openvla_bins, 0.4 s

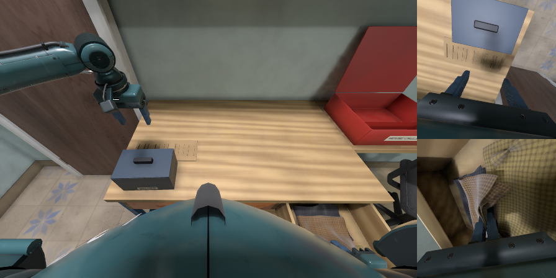R 427 359 494, -1 -5 100, -1 100 5, 5. L -239 -61 482, 0 58 82, -100 0 0, 73. Base. Head 0 49. Camera 1297, 0 -66 -75

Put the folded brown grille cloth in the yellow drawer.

127 131 130 122 128 128 0 128 128 128 128 128 128 170 128 128 128 128 128
